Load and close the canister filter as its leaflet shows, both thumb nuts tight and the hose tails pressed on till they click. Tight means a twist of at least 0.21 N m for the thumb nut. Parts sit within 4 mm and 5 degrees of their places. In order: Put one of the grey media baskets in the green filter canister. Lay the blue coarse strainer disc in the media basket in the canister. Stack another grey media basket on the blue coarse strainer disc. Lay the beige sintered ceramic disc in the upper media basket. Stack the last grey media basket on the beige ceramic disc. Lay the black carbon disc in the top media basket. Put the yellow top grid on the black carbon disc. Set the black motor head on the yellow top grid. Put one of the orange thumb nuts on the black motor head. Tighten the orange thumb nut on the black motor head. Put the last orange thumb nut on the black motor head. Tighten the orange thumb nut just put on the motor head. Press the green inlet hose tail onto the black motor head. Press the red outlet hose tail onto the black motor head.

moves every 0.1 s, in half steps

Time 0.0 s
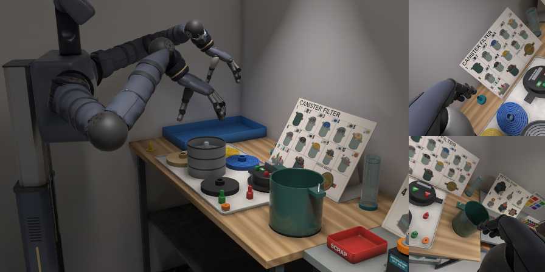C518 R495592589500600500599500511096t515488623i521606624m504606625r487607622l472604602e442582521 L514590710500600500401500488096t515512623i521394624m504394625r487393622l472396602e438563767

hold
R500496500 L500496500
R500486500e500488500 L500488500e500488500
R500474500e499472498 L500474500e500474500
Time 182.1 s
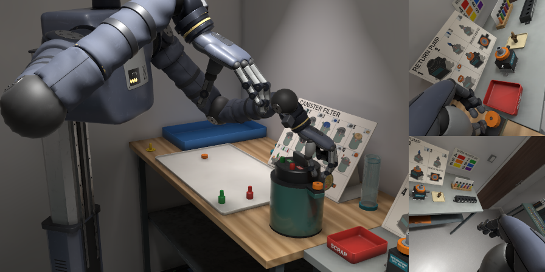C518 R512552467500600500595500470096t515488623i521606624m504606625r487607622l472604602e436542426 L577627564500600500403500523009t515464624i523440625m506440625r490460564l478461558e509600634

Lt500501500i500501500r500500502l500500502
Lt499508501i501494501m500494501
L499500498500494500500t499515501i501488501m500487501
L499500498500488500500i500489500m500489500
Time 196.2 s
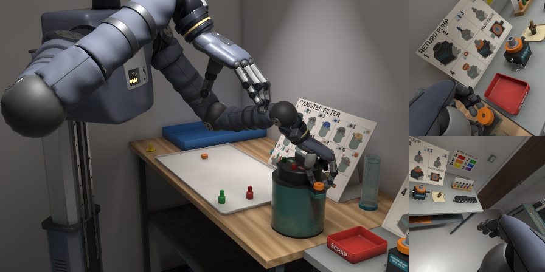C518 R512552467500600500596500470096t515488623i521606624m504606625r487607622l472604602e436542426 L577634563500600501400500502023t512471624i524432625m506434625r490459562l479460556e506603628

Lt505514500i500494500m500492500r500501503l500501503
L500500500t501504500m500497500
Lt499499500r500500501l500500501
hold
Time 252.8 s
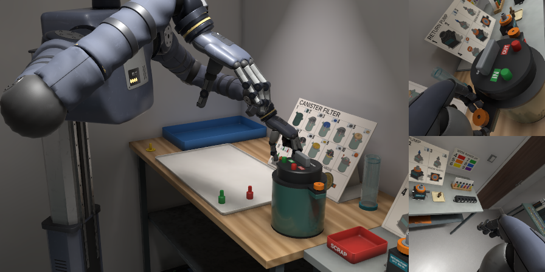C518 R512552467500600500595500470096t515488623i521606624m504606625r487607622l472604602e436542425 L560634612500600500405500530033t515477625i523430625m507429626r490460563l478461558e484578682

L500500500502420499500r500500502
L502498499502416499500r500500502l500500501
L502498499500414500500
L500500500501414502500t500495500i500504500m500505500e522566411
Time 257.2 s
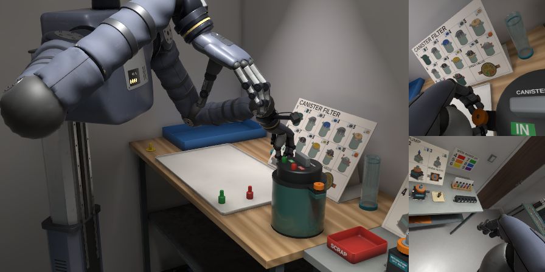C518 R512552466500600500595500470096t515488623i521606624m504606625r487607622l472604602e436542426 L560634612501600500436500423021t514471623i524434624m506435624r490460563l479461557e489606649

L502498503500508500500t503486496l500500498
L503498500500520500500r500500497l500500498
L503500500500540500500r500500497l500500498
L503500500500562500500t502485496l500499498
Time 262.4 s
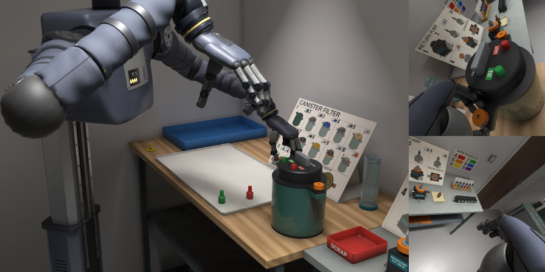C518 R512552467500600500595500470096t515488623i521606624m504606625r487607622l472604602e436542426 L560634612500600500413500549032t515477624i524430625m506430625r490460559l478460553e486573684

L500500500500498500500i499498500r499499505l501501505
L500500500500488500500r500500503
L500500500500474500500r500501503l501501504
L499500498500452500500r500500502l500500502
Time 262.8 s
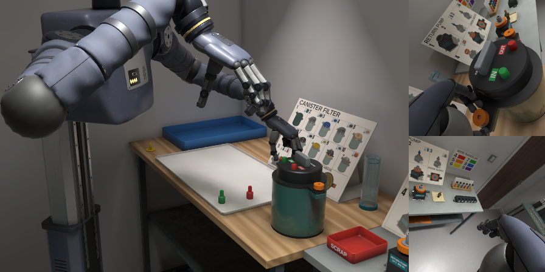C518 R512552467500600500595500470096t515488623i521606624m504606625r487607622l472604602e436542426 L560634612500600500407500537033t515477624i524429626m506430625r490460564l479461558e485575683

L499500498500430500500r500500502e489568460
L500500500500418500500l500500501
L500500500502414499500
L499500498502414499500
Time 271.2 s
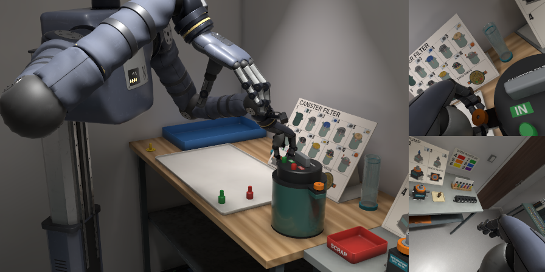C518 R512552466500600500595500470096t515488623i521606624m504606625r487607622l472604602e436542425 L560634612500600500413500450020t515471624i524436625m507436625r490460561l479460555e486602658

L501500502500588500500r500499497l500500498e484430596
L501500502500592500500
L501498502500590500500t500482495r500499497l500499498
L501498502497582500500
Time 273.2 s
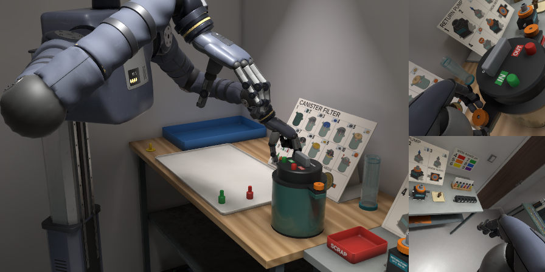C518 R512552467500600500595500470096t515488623i521606624m504606625r487607622l472604602e436542426 L560634613500600500400500509032t515477625i523430625m507430625r490460565l479461558e484583679

L500500500500414500500
L499500498500414500500e511578417
L500500497503416500500t500495500i500503500m500504500r500500501
L502500499503422500500i500510500m500505500
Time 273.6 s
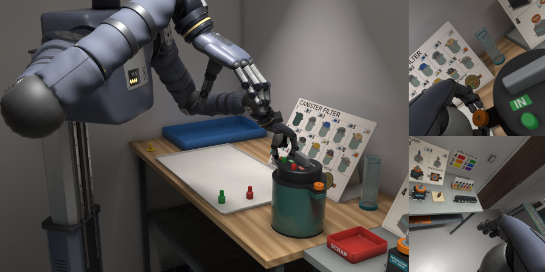C518 R512552467500600500595500470096t515488623i521606624m504606625r487607622l472604602e436543426 L560634612500600500414500449028t515474625i523432625m507432625r490460566l479461559e485599662

L500500500500434500500t500495500m500505500
L499500498500452500500t500500499i500504500m500505500
L500500500501470502500t501500500i500499500m500505500
L500500500501486502500t501493499i499504499m500502499r500500499
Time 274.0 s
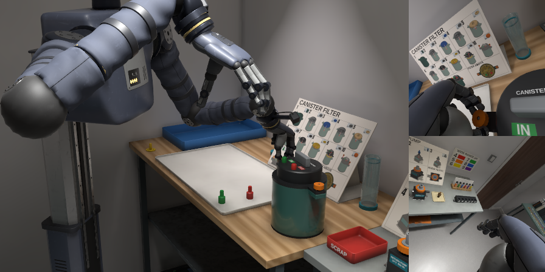C518 R512552467500600500595500470096t515488623i521606624m504606625r487607622l472604602e436542426 L560634612500600500435500424023t514475625i524436626m507437626r490460566l479461559e488606650

L499500498500498500500t502486497i499507498m499503498r500500497l501499498
L497500500500508500500t502485497i499507498m499504498e500492513
L498500501500518500500i499508498m500505498r500500497l501499497
L500500503500540500500m500506498r500500497
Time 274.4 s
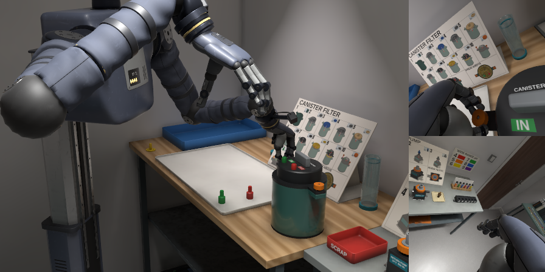C518 R512552466500600500595500470096t515488623i521606624m504606625r487607622l472604602e436542425 L560634612500600500428500431020t515472625i524436626m506436625r490460563l479460556e488605652

L501500502500560500500r500500497l500500498
L500500500500574500500m500505498r500500497l500500498
L500500500500584500500t500485496i499509498m500505498r500500497l500500498e485432591
L500500500500590500500t500486496l500499498
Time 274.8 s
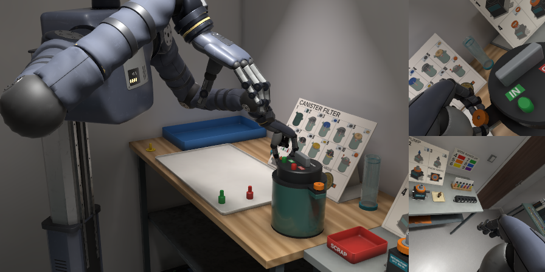C518 R512552467500600500595500470096t515488623i521606624m504606625r487607622l472604602e436542426 L560634612500600501402500482020t516472625i524437626m506437625r491460559l479460554e484595668

L498500501500588500500t500485496i498509497r499499498l500499498
L498500501499580498500t500483495i498510497m500507498l500499498
L500500500497570500500t500483495i498511496m500507497r500499498
L501500502498552501500r500499499l500499499
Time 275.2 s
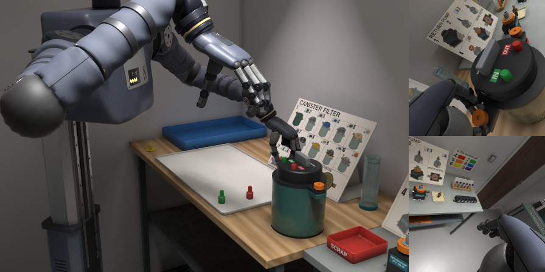C518 R512552467500600500595500470096t515488623i521606624m504606625r487607622l472604602e436542425 L560634612500600500407500538020t515472625i524437626m507437625r490459557l478459551e485577682

L501500502500532500500t500487497i499508498m499506498
L498500501500518500500t500496499i499503500m500502500
Lt500501500i500499500m500499500r500501501l500501501
Lt500502500i500498500m500498500
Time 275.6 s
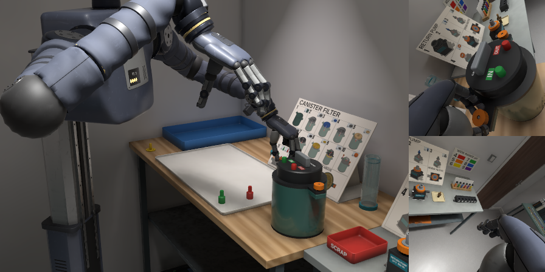C518 R512552466500600500595500470096t515488623i521606624m504606625r487607622l472604602e436542425 L560634612500600500412500548023t515473625i524435626m506435626r490459557l478459552e486573684

Lt500503500i500497500m500497500
L500500500t500504500i500496500m500496500
L500500500500502500500i499494499m500495500r500500502l501501502
Li499496499r500499504l501502503
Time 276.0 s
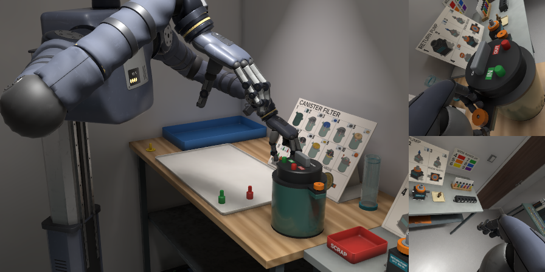C518 R512552467500600500595500470096t515488623i521606624m504606625r487607622l472604602e436542425 L560634612500600500413500549032t515477625i524430626m506430626r490460559l478460553e486573684

Li500499500r500500504l501501505
L500500500500498500500
L500500500500488500500i500501500r500500502l500500503
L500500500500474500500r500500502
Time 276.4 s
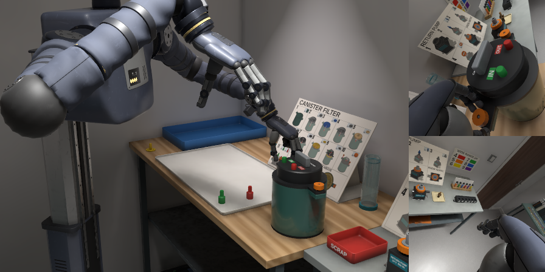C518 R512552467500600500595500470096t515488623i521606624m504606625r487607622l472604602e436542426 L560634612500600500410500543033t515477625i524430626m506429626r490460563l479461558e486573684

L500500500500452500500r500500502l500500502
L500500500500430500500r500500502
L499500498500420500500r500500502
L500498500502416499500
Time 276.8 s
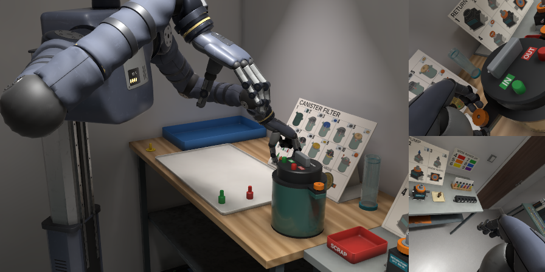C518 R512552467500600500595500470096t515488623i521606624m504606625r487607622l472604602e436542426 L560634612500600500400500493033t515477625i524430626m506429626r490460566l479461559e483587676

L500500500502414499500
L500500497500414500500t500495500i500505500m500505500e520568413
L500500497501422502500t500494500m500506500
L502500499503434500500t500494500i500506500m500506500
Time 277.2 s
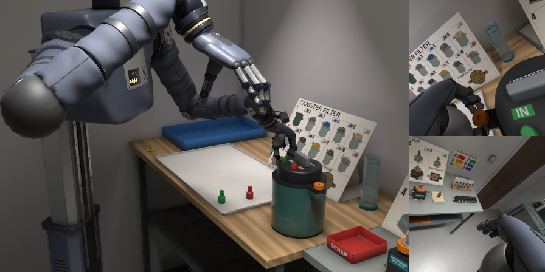C518 R512552467500600500595500470096t515488623i521606624m504606625r487607622l472604602e436542426 L560634612500600500422500437025t515474625i524434626m506434626r490460566l479461559e486602658

L500500500503454500500t500499500i500506500m500506500
L500500500500472500500t501496499i500502499m500502499
L500500500500486500500t502489497i499504498m500504497r500500498l500500499
Lt503482495i499506498m500506497r500500497l501500497
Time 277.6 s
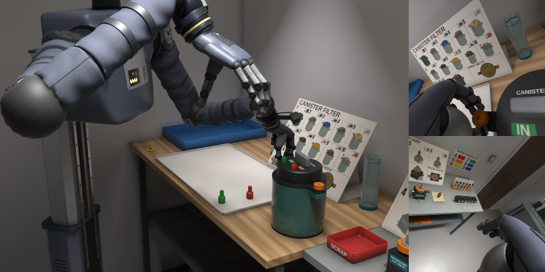C518 R512552467500600500595500470096t515488623i521606624m504606625r487607622l472604602e436542426 L560634612500600500435500424022t514472624i524436625m506436625r490460565l479461559e489606650

L500500500500508500500t503481495i499507498m499507497
L501500502500520500500t503482495i499508498m499508497r500500497l501499497
L501500502500540500500r500500497
L501500502500558500500l500500498e486464567
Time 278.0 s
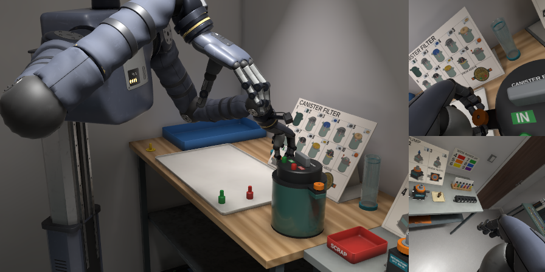C518 R512552466500600500595500470096t515488623i521606624m504606625r487607622l472604602e436542425 L560634612500600500420500440020t514472624i524436625m506437625r490460561l479460555e487604655

L501500502500574500500r500500497l500500498
L501500502500586500500t502484496m500505498l500500498
L500500500500590500500t502482495m500506498r500499497l500499498
L500500500500588500500l500499498
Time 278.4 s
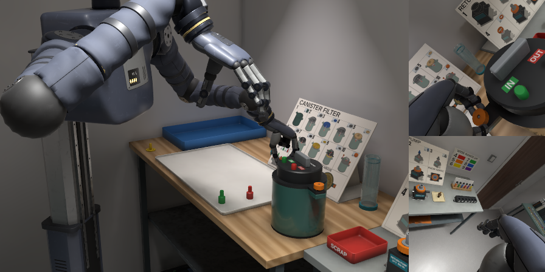C518 R512552467500600500595500470096t515488623i521606624m504606625r487607622l472604602e436542426 L560634612500600501400500499020t515471624i524435625m506437625r491459558l479459553e484591673

L500500500498582501500t501483495i498509497r499499498
L500500500498570501500i498510497r499499499l500499499
L500500500497550500500
L500498500499534498500t500487496i499508498m500505498
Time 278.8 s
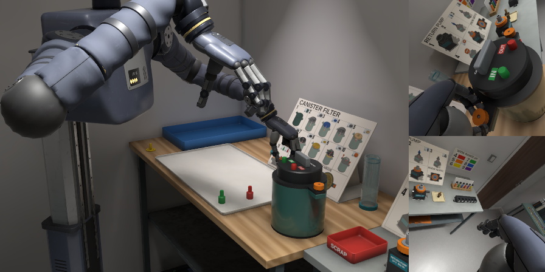C518 R512552467500600500595500470096t515488623i521606624m504606625r487607622l472604602e436542425 L560634612500600500410500543020t515471624i523435625m506437625r490458556l478458551e485575683

L499498498500518500500t500496499i500502499m500502499
L499500498500508500500t500501500i500499500m500499500l500501500
Lt500502500i500498500m500498500
Lt500503500i500497500m500497500
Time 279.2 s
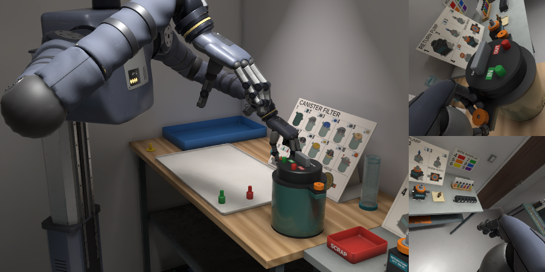C518 R512552467500600500595500470096t515488623i521606624m504606625r487607622l472604602e436542425 L560634612501600500413500549025t515474625i524433625m505435625r490458557l478459551e486573684

Lt500504500i500496500m500496500
Lm500495500r500500502l500500503
Lr500501506l501501503
L501500502500498500500m501498500r500500505l501501506
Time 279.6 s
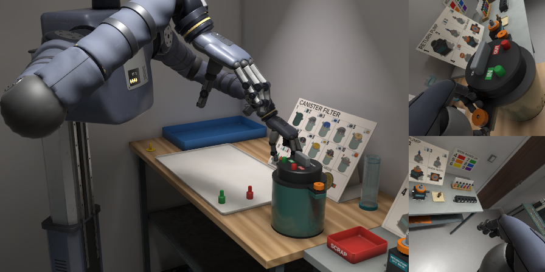C518 R512552467500600500595500470096t515488623i521606624m504606625r487607622l472604602e436542425 L560634612501600500412500548032t515477625i524430625m506430625r490459561l478460554e486573684

L501498502500488500500r500500502
L500498500500474500500r500500502l500501504
L499500498500452500500r500500502l500500502e490544477
L498502501500430500500r500500502
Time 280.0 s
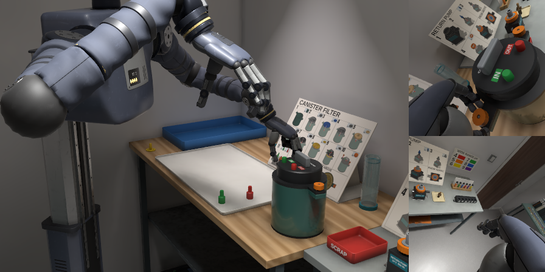C518 R512552467500600500595500470096t515488623i521606624m504606625r487607622l472604602e436542425 L560634612500600500403500523033t515477625i524429625m506429625r490459564l478461559e485578682

L500500500500418500500r500500502l501500501
L499500498500414500500
L499498498500414500500
L499500498503416500500t500495500i500505500m500504500r500501501
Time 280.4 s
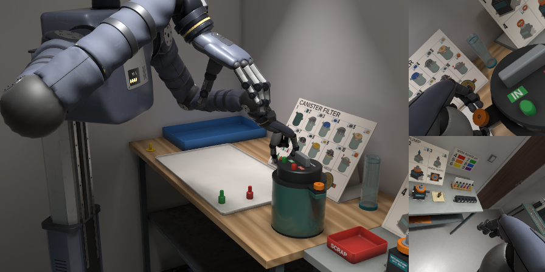C518 R512552467500600500595500470096t515488623i521606624m504606625r487607622l472604602e436542425 L560634613501600499408500460032t515477625i524430626m506429625r490459565l479461560e484596667

L499500498503422500500t500494500m500510500e526552416
L500500497501434502500i500506500m500505500
L500500500501454502500t500495500i500506500m500505500
L500500500501472502500t501497499i500502499m500502499
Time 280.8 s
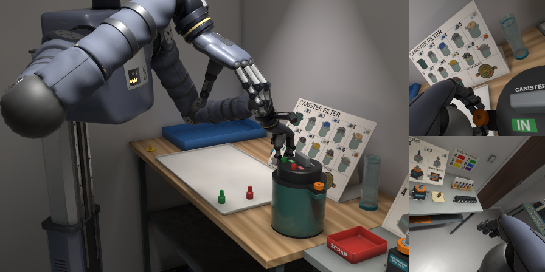C518 R512552466500600500595500470096t515488623i521606624m504606625r487607622l472604602e436542425 L560634612500600500433500426022t515473625i524435626m507436626r490460566l479461560e488605652

L500500500500486500500t501491497i499503498m500505498r500500498l500500498
Lt502487496i499505498m499506497r500500497
L498500501500508500500r500500497l501500497
L498500501500520500500r500500497
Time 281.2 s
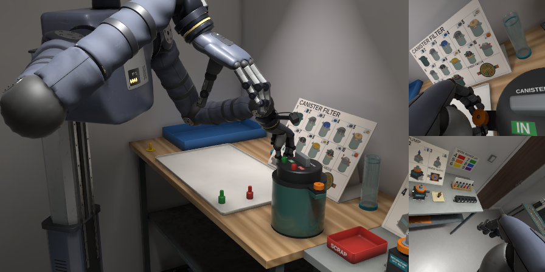C518 R512552466500600500595500470096t515488623i521606624m504606625r487607622l472604602e436542425 L560634612500600500433500426020t515471624i524435625m506437625r490460563l479461557e488605650

L500498500500540500500r500500497l501499497
L501498502500560500500r500500497
L501500502500576500500e483448585
L501500502500586500500r500499497l500500498
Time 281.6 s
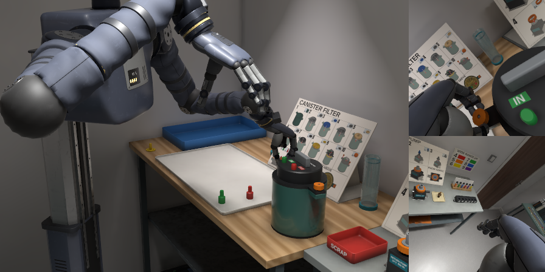C518 R512552467500600500596500470096t515488623i521606624m504606625r487607622l472604602e436542426 L560634612500600500406500465020t517471624i524435625m506437625r490460560l479460554e485599663

L500500500500592500500t499487496i499507498m500505498l500500498
L500498500500590500500t498485496i499508498m500506498r500499498l500500498
L502498499497582500500t498484496i499509498m500507498r500499498l500499498
L502498499497570500500t498484495
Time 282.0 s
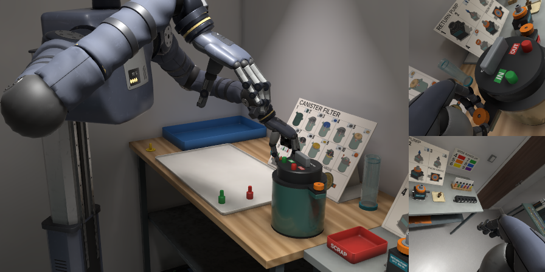C518 R512552467500600500595500470096t515488623i521606624m504606625r487607622l472604602e436542425 L560634613500600500404500528019t518471624i524434626m505438625r490459557l478459552e484581680

L500498497499552498500r499499499
L500498497500534500500t497488497i499508498m501504499
L498500497498520501500t499496499i500503499m500501499r500500501
Lt499501500i500499500m500499500r501500500
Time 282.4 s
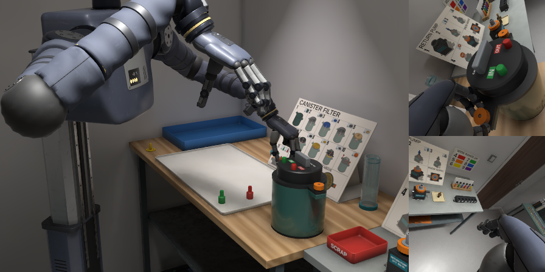C518 R512552467500600500595500470096t515488623i521606624m504606625r487607622l472604602e436542426 L560634613500600500413500549020t519472624i524434626m505439625r490458557l478459551e486573684

L498500497500504500500t499502500i500498500m500497500
Lt499503500i500497500m500496500
Lt499504500i500496500m500495500
Lt498504500i500497500m500493500r499500503l500501504
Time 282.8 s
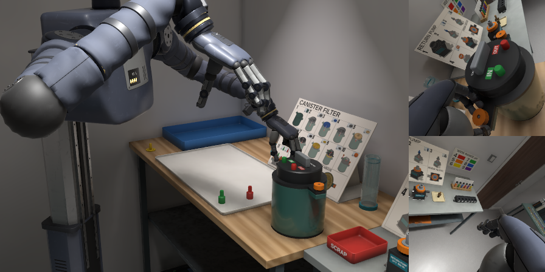C518 R512552466500600500595500470096t515488623i521606624m504606625r487607622l472604602e436542425 L560634612500600500413500550029t518476624i524429626m505433625r491458556l478459551e486572684

Lt498502500i500499500m501495500r499501504l500501503
L501500502500496500500t498501500r500501507l500501506
L500500500500484500500r500501505
L497500500500466500500r500501504l501501504
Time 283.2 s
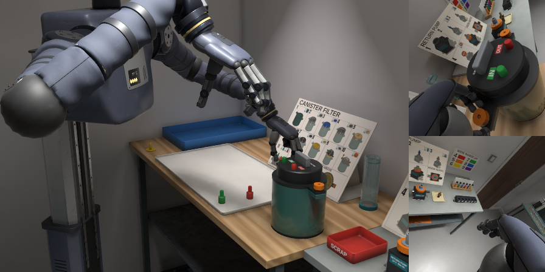C518 R512552467500600500595500470096t515488623i521606624m504606625r487607622l472604602e436542425 L560634612500600500409500542033t516477624i524429626m506429625r490460564l478460558e486574684

L497500500500440500500r500500502l500500502
L498502501500416500500r500500502l500500501e488582449
L500500500500402500500
L500498497502398499500
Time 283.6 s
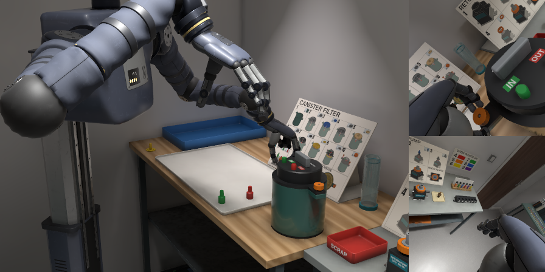C518 R512552467500600500595500470096t515488623i521606624m504606625r487607622l472604602e436542426 L559634613500600499402500480033t515477624i524429626m506429625r490460566l478461559e483590673

L500500497502406499500
L499500498501418502500
L499500498501442502500
L499500498503466500500
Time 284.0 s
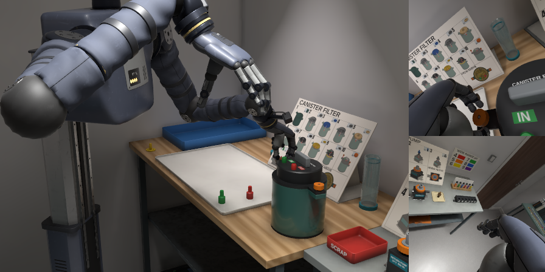C518 R512552466500600500595500470096t515488623i521606624m504606625r487607622l472604602e436542425 L559634612500600500425500434033t515477624i524429626m506429625r490460566l478461559e486604655

L497500500503484500500
L498500501500494500500
L500500500e504496505
Lt500496500i500506500m500503501
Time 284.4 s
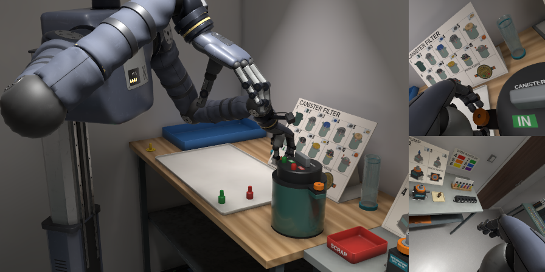C518 R512552467500600500595500470096t515488623i521606624m504606625r487607622l472604602e436542426 L559634612501600500429500430033t516477624i524429626m506429625r490460566l478461559e487605653

Lt500489500i500512500m500511501
Lt500494499i499504499m500502499
Lt501487496i499506497m500505497r500500497l501500498
Lt502479493i498510496m499507496
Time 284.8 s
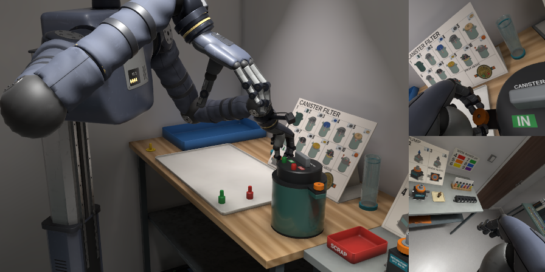C518 R512552467500600500595500470096t515488623i521606624m504606625r487607622l472604602e436542425 L559634612500600500428500430021t515471624i524434625m506435624r490460564l479461558e488604653

Lt502478492i498512496m499509496r500500497l501499497
L501498502500502500500t502482494i498512497m500507498r500500497
L501498502500510500500t502486496i499510498m500504499r500500497l500500498
L501498502500520500500r500500497l500500498
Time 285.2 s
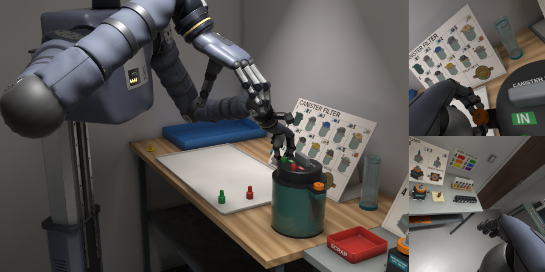C518 R512552466500600500595500470096t515488623i521606624m504606625r487607622l472604602e436542426 L559634612500600500425500434020t515470624i524434626m506437624r490460561l479460555e487604654

L501500502500536500500r500500497l500500498
L501500502500550500500t501483495i498511497m500505498l500499498
L500500500500554500500t500480494i498513496m500505498r500499498l500499498
L502500499500554500500t498478492i498514495m500505497l500499498
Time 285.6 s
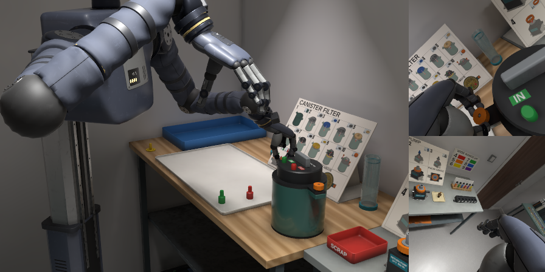C518 R512552467500600500596500470096t515488623i521606624m504606625r487607622l472604602e436542426 L559634613500600501407500464019t520470624i523434626m505438624r490459558l478459552e485598664

L502500499498550501500t496479492m500505498r499499498
L502500499498544501500r499499499l500499499
L500498497499534498500t494480493e500464536
L500498497499522498500t493480493r500498499
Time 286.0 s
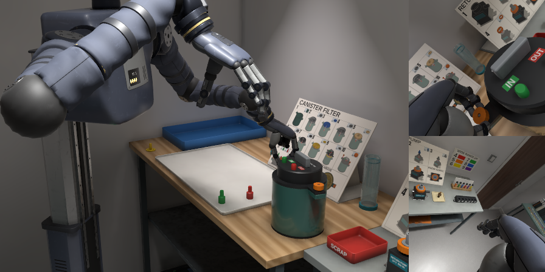C518 R512552467500600500595500470096t515488623i521606624m504606625r487607622l472604602e436542426 L560634613500600500400501493018t521469624i523434625m505439624r490458557l478458551e483590673

L500498497500512500500
hold
Lt491480493
hold
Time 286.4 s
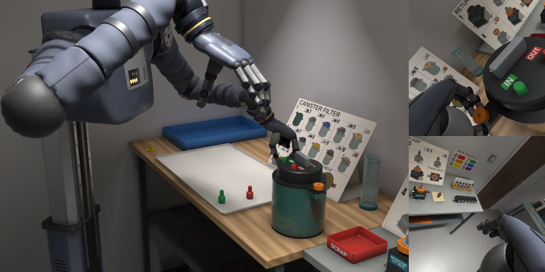C518 R512552467500600500595500470096t515488623i521606624m504606625r487607622l472604602e436542425 L560634613500600500400500496018t520469624i523434625m505438624r490457556l478458551e484588675

L499498498500502500500
L499500498500510500500t490480493m501505498
L499500498500520500500
L499498498500524500500
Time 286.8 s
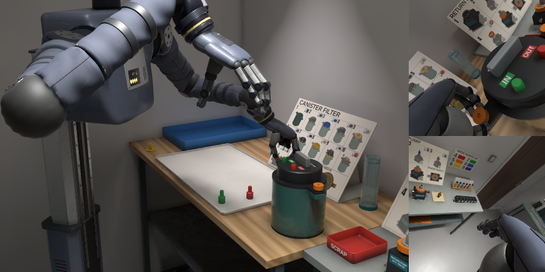C518 R512552467500600500595500470096t515488623i521606624m504606625r487607622l472604602e436542426 L560634613500600501400500504018t519469624i523434625m505438624r490457556l478458551e484586676

L499500498500524500500
L499500498500520500500t490480492
L499498498500514500500
hold
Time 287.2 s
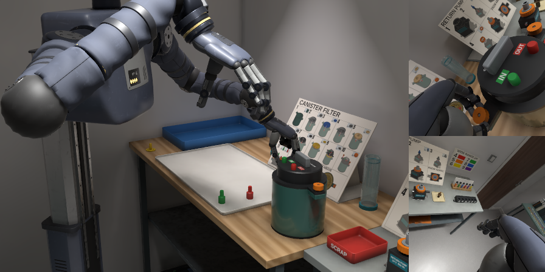C518 R512552467500600500595500470096t515488623i521606624m504606625r487607622l472604602e436542426 L560634613500600501401500516019t518469624i523433625m505438624r490457556l478458551e484583679

hold
L499498496498510501500
L499498496498518501500t499483494
L498498494500520500500t503483494i499517495m501505498
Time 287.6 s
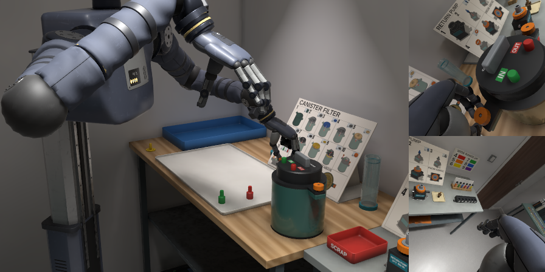C518 R512552467500600500595500470096t515488623i521606624m504606625r487607622l472604602e436542426 L560634613500600500403500524012t506465622i523435625m506442623r490457556l478458551e484580680

L499498496500518500500t506485495m500503499
L499498496500514500500t506484495i498516495
L498498494500508500500t506482495i497516495
Lt510482494i497513496m500503499
